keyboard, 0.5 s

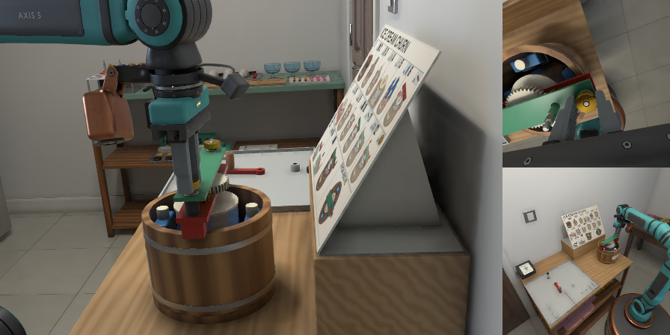R -103 250 708, 0 100 0, -20 0 -98, 26. Camera 1284, -2 32 95, 100 7 0

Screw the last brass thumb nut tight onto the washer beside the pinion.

> f1 q29 z15
